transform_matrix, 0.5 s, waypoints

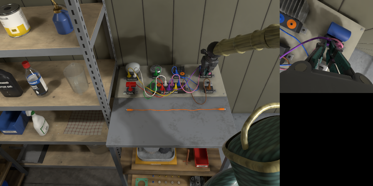R 891 -211 892, 33 1 -94, -5 -100 -3, 11. Base. Camera -71 274 1845, 68 -5 -73, -17 -98 -9
matrix: 0.943 -0.049 0.328 0.891 -0.057 -0.998 0.012 -0.211 0.327 -0.030 -0.945 0.892; gripper: 0.011
base: 0.000 0.000 0.000

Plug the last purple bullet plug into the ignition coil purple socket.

matrix: 0.944 -0.051 0.327 0.892 -0.058 -0.998 0.011 -0.211 0.326 -0.029 -0.945 0.887; gripper: 0.000
base: 0.000 0.000 0.001
